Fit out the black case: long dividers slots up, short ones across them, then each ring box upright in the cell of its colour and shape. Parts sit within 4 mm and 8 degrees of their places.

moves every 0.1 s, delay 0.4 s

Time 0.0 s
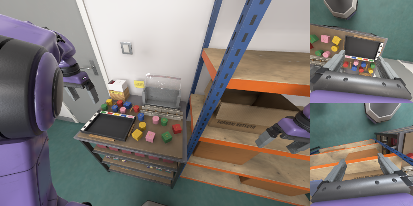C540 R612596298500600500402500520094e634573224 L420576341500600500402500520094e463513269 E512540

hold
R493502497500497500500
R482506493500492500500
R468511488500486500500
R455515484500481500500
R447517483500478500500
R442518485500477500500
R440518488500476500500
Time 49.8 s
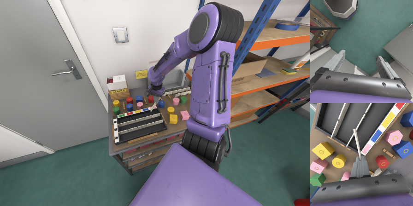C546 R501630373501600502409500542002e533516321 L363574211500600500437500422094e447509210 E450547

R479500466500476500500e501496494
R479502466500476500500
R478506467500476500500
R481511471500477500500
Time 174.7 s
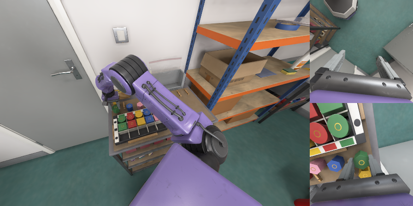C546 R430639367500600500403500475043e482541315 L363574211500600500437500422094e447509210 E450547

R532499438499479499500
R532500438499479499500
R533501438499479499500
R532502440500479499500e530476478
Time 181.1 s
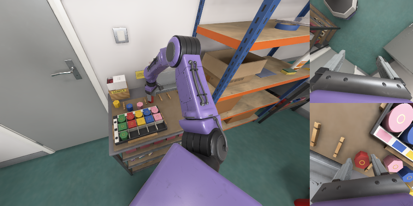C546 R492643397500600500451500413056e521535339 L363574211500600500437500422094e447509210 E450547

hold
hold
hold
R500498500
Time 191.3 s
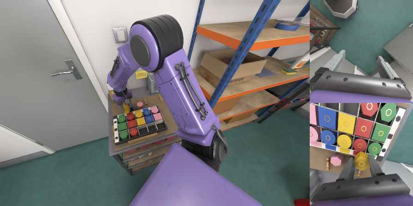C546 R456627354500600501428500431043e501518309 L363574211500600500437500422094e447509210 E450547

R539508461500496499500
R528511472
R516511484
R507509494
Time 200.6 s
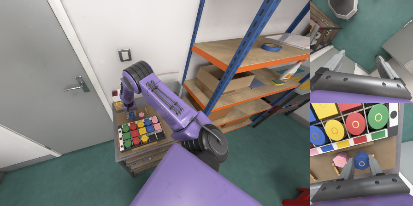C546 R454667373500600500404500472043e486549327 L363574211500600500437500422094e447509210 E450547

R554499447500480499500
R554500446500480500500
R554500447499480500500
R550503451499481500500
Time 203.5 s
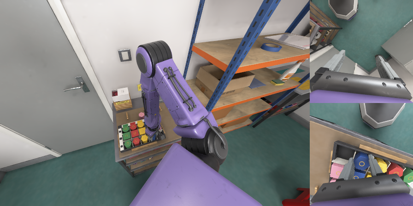C546 R496675332500600500434500425043e498536329 L363574211500600500437500422094e447509210 E450547

R499493501500501500500
R498483503500502500500
R493477513500506500500
R485478528500512500500
R477485544500518500500
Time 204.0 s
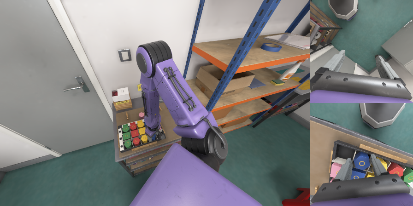C546 R496675332500600500434500425056e498536329 L363574211500600500437500422094e447509210 E450547

R470492557500521500500
R467497563500523500500
R466499565500523500500
R466500565500523500500
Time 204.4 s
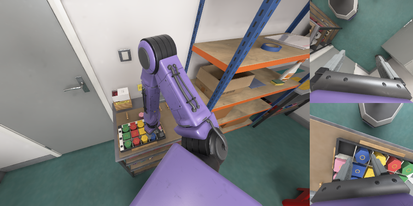C546 R494669335500600500430500428056e501531326 L363574211500600500437500422094e447509210 E450547

R466500565500523501500
R469503559500522501500
R474507550501519501500
R482510536501514500500
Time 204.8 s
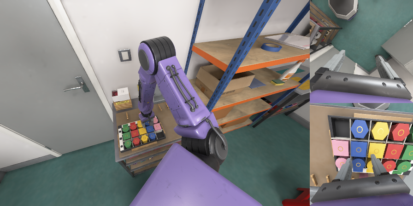C546 R484667354500600500415500447056e500534328 L363574211500600500437500422094e447509210 E450547

R490510520
R496507508
hold
hold
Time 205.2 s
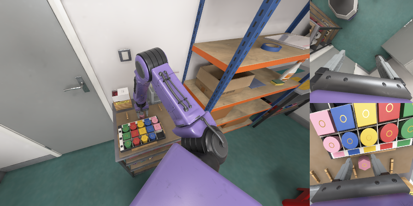C546 R474668373500600499405500470056e496543332 L363574211500600500437500422094e447509210 E450547

hold
hold
hold
R500504499
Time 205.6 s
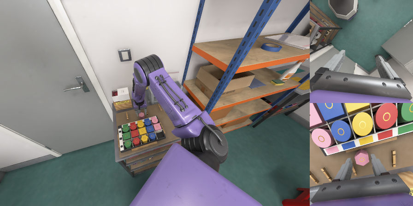C546 R471670378500600500403500476056e494548334 L363574211500600500437500422094e447509210 E450547

R500509499500499500500
R500515499
R500517500
R500513500
hold
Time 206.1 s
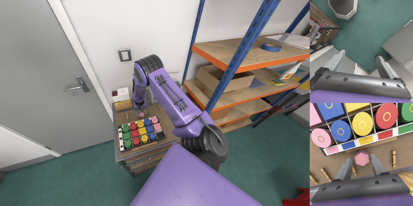C546 R471671378500600500403500476056e494548334 L363574211500600500437500422094e447509210 E450547

hold
hold
hold
hold
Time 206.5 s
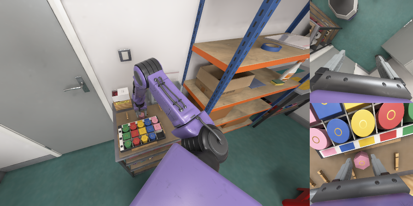C546 R471675378500600500403500476056e493552335 L363574211500600500437500422094e447509210 E450547

R500500500500500500482
hold
hold
hold
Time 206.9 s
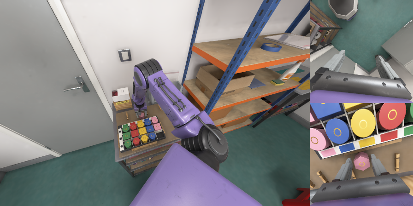C546 R471676378500600500403500475056e493552335 L363574211500600500437500422094e447509210 E450547

R500492500
R500479500500500500494
R504465496500498500500
R510456488500494500500
R521459477500489500500
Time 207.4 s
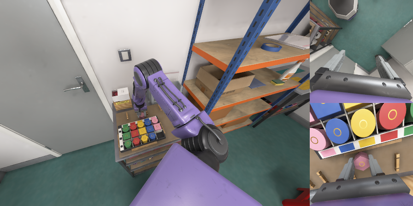C546 R471676378500600500403500475043e493552335 L363574211500600500437500422094e447509210 E450547

R532469464500484500500
R541482454499481500500
R546492449499480499500
R548498448499479499500
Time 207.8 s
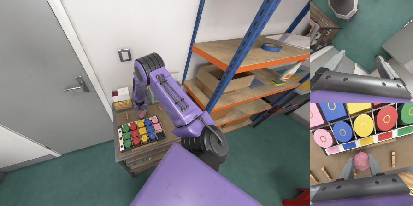C546 R472669377500600500403500474043e495545332 L363574211500600500437500422094e447509210 E450547

R548500447499479499500
R548500447499479500500
R548500447500479500500
R543503451500481500500
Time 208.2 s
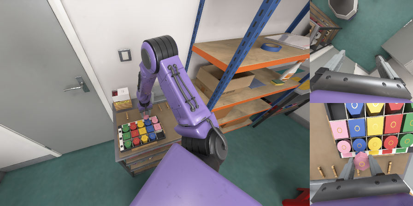C546 R484659365499600500410500456043e503531328 L363574211500600500437500422094e447509210 E450547

R536507459500484500500
R525510471499488500500
R514511484
R506509494500497499500
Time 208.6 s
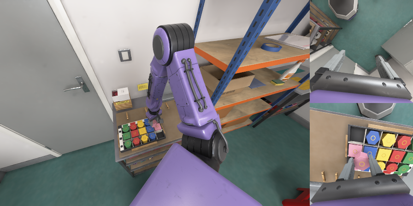C546 R499659348500600500423500436043e512524326 L363574211500600500437500422094e447509210 E450547

hold
hold
hold
hold
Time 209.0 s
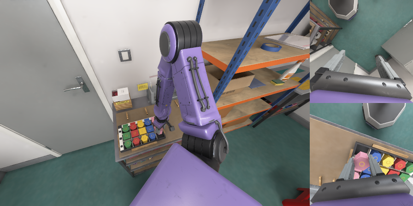C546 R509662337499600500434499425043e515524327 L363574211500600500437500422094e446509210 E450547

hold
R500500500
hold
hold
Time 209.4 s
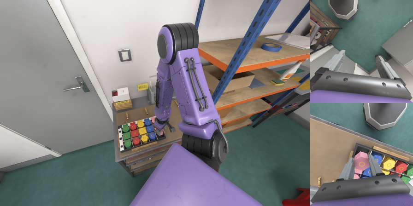C546 R510663337500600500434500425043e514525328 L363574211500600500437500422094e447509210 E450547

R501505499
R501510499
R501518499
R500523499
R500526500
R500525500
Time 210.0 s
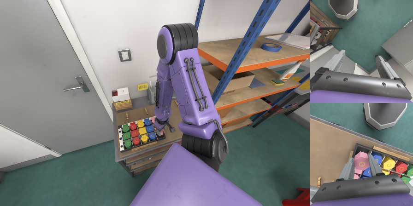C546 R510664337500600500434500425043e514525328 L363574211500600500437500422094e447509210 E450547

R500518500
hold
hold
hold
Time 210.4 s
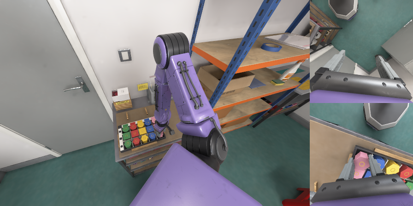C546 R510671336500600500434500425043e511531332 L363574211500600500437500422094e447509210 E450547

hold
R500500500500500500513
hold
hold
hold
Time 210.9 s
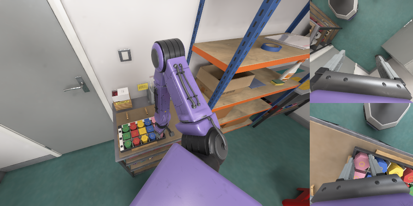C546 R510675336500600500434500425043e509536335 L363574211500600500437500422094e447509210 E450547

R501492500
R501478501
R504463508
R508452518
R515453532
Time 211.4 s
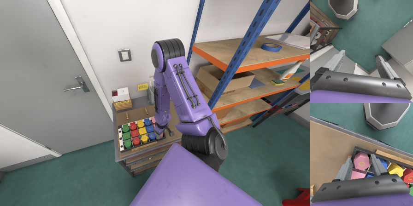C546 R510675336500600500434500425056e509536335 L363574211500600500437500422094e447509210 E450547

R521463546
R526476557
R529485563e534503509
R528491560
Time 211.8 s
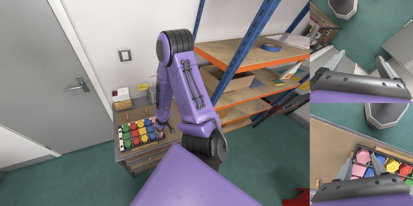C546 R511665339500600500434500425056e515527330 L363574211500600500437500422094e447509210 E450547

R523494551
R516496536
R509497520
hold
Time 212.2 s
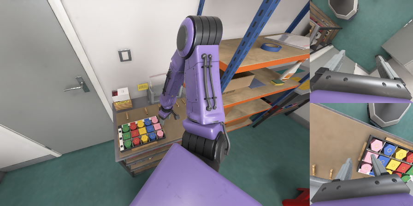C546 R518655355500600500434500425056e528522328 L363574211500600500437500422094e446509210 E450547

hold
hold
hold
hold
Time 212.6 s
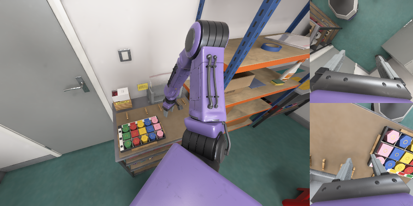C546 R524654368500600500434500425056e534524331 L363574211500600500437500422094e446509210 E450547

hold
hold
hold
hold
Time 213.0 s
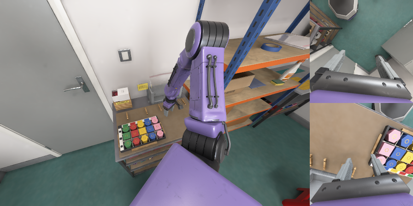C546 R524654369500600500434500425056e534524331 L363574211500600500437500422094e447509210 E450547

hold
hold
hold
hold
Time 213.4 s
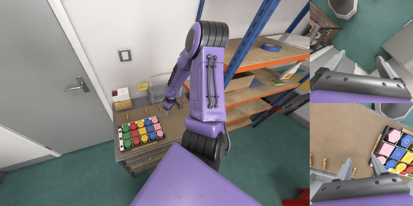C546 R524654369500600500434500425056e534524331 L363574211500600500437500422094e447509210 E450547

done
